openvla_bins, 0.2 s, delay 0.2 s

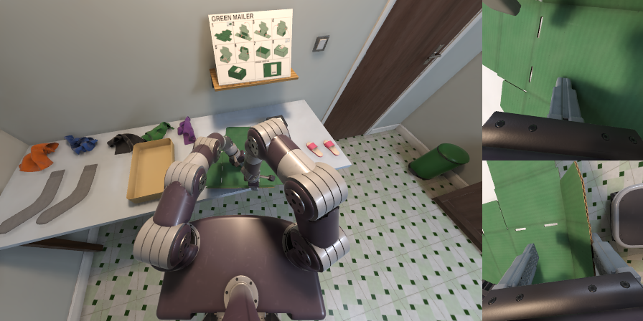R 78 111 874, 18 31 94, 1 95 -31, 81. L 31 43 990, 50 60 62, -86 35 36, 0. Base. Head 0 57. Camera 1651, 0 -54 -84

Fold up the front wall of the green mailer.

129 115 138 110 127 128 218 128 128 128 128 128 128 1 128 128 128 128 128
